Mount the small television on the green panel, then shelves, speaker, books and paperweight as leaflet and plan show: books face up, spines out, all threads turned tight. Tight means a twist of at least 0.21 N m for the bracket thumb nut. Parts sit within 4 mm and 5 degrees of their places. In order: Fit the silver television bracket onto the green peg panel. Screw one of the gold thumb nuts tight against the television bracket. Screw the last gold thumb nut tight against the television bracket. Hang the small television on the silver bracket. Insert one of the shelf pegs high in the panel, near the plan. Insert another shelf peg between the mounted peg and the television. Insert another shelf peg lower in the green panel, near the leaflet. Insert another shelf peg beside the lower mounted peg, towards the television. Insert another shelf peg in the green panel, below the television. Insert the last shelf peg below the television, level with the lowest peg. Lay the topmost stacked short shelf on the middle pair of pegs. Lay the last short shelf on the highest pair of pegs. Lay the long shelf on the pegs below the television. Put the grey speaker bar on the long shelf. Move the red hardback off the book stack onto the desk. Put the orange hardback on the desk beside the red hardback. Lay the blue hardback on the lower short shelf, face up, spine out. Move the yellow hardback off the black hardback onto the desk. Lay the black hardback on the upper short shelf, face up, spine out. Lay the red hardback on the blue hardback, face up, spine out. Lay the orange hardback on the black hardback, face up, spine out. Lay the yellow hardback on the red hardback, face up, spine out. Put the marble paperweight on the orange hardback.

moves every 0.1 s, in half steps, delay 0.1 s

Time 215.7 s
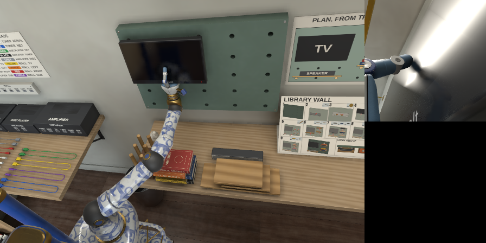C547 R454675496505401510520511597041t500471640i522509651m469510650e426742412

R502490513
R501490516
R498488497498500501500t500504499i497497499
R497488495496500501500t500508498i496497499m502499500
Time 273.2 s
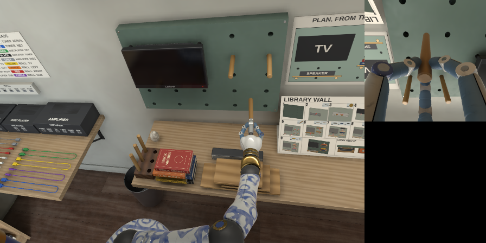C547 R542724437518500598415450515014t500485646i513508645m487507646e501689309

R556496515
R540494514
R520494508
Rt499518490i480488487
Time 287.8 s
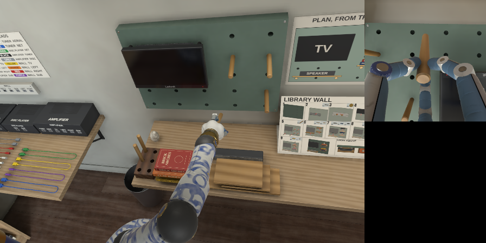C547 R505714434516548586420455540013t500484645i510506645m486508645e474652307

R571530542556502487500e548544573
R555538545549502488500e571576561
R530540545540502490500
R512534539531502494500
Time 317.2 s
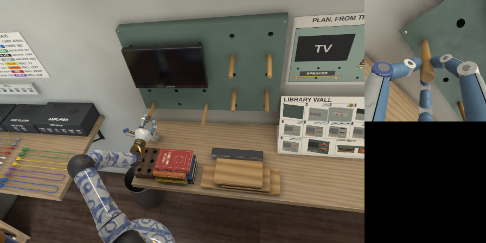C547 R411750487520496598584450481013t500486645i515508645m489507645e374690379

hold
R501500502
hold
R501500502
hold
R500500500
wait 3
Rt501516492i476487484m520489487
R502498504t500508497i488494494m510494495
R503498505t500499500i500500501m501500500
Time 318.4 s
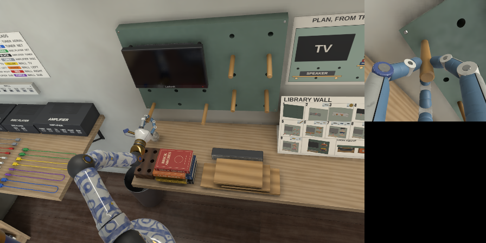C547 R411750487520496598584450481014t500486645i515508645m489507645e374690379

R503498505i501500500m499501500
Rt500498500i501500500m499501500
Rt500498499i501501499m499501499
Rt500497499i502502499m498502499
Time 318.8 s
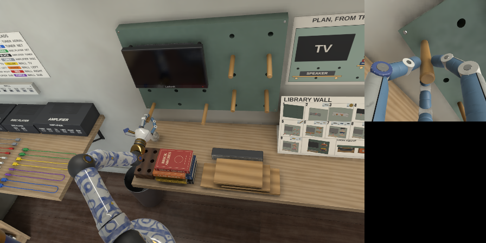C547 R412750488520496598584450481018t500484646i517509646m487508646e375691379

Rt500490500i509506500m489506500
Rt500488501i510506501m487507501
Rt500490501i507504501
Rt500494501
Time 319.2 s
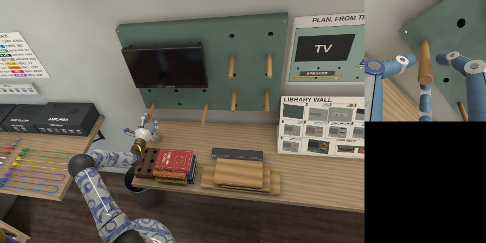C547 R412750488520496598584450481039t500473646i525514646m477514646e375691379

Ri501501500
hold
R497500488
R494500469
R492500455
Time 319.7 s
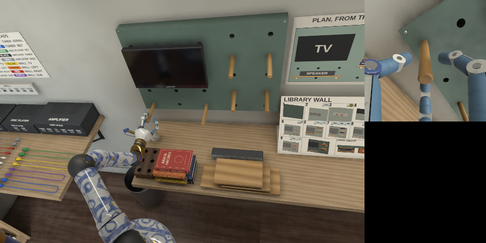C547 R411750487520496598584450481046t500469646i526515646m473515646e374690379

R489500450
R489500454
R491498462
R495498476
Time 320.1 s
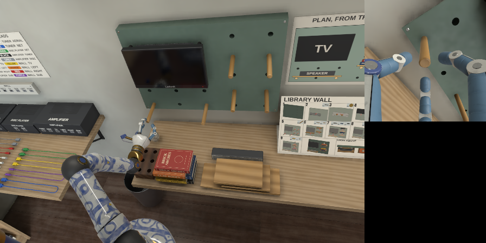C547 R409750477519496598584450481046t500469646i527515646m473515646e371686375

hold
hold
R500500500
Rt500497501i503502501m497502501
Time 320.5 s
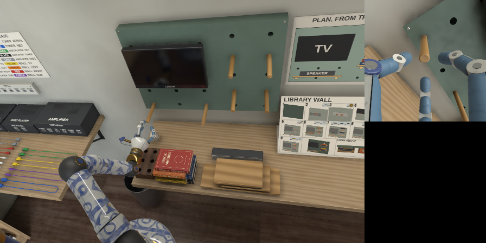C547 R409750474520496598584450481046t500469646i527515646m473515646e371685373

Rt500483504i514508504m486508504
Rt500465504i530517504m470517504
Rt500458500i538522499m465520500
Rt500467496i531518496m469518496
Rt500482496
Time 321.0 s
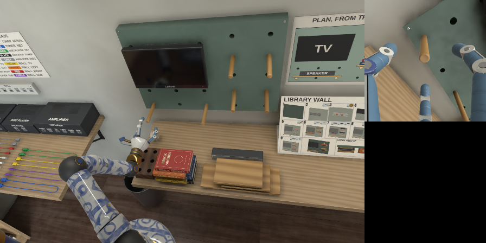C547 R409750474520496598584450481107t500437651i553530651m448530651e370685373

Rt500492497
hold
hold
hold
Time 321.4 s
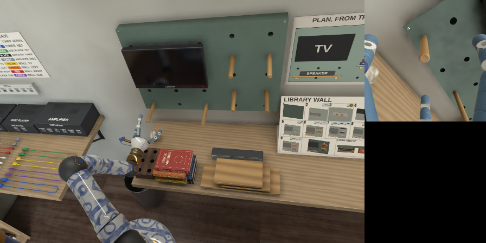C547 R409750474520496598584450481142t500418646i570541647m430541647e370685373

R500498496t500501501m501500500
R496488478t500510501i495497500m505497500e488490484
R491478453t500513500i490494500m510494500
R487474431i490494500m510494500
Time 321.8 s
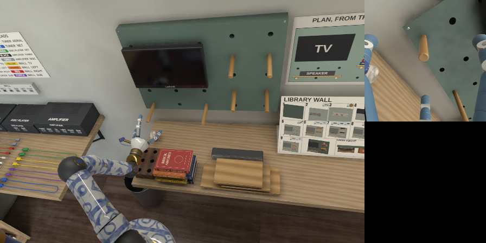C547 R408749472520496598584450481142t500421647i569540647m431540647e369684372

R485476421t500507499i491495499m509495499
R485482423t500506500i491495500m509495500
R486486429t500505500i496498500m504498500
R488490442t500505500i496497500m504497500e485486467
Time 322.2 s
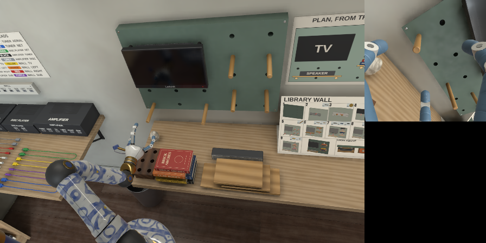C547 R405744456519496598584450481115t500434646i556533647m444533647e367676363

R490494456t500497500i496498500m504498500
R495498476t500504501i486492500m514492500
Rt500501500i499500500m501500500
Rt500505500i497498500m503498500
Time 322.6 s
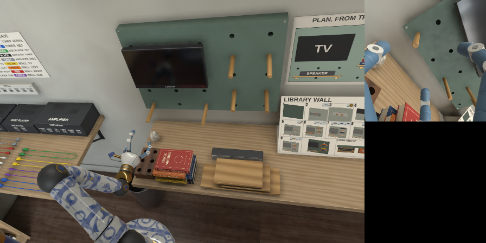C547 R403742446520496598584450481104t500436647i550529647m450529647e364673358

Ri506503500m494503500
Rt500501500
B506502500
B517505500
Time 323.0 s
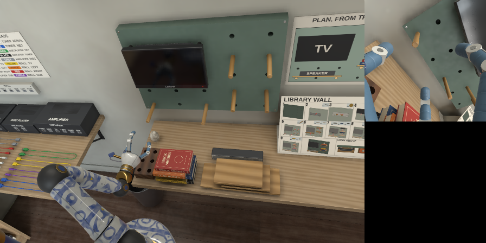C547 R403742446520496598584450481102t500440647i550529647m450529647e364673358

B527508501
B533510501
B534510501
B531509501
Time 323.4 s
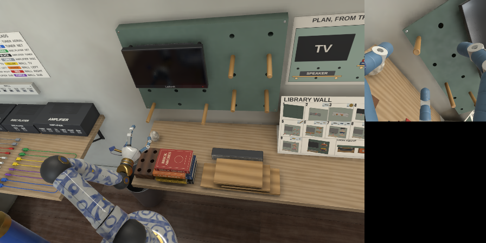C547 R402742457520496598584450481104t500440647i552530647m448530647e363673368

B523507501
B512503500
hold
hold
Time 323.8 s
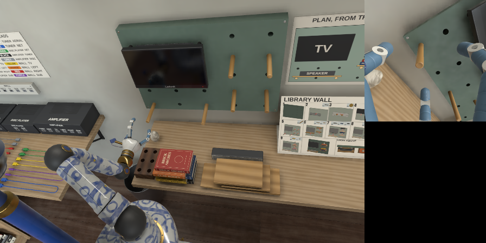C547 R401743467519496598584450481104t500440647i552530647m448530647e362673378

hold
hold
R500498500501500502500
hold
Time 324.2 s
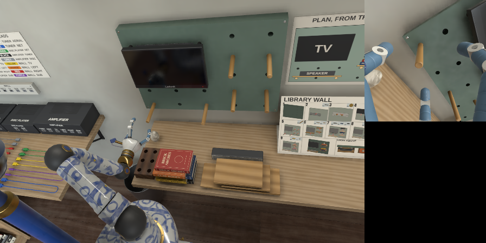C547 R401743467519496598584450481104t500440647i552530647m448530647e362673379

hold
R527500510
R555502518499500498500
R581502513
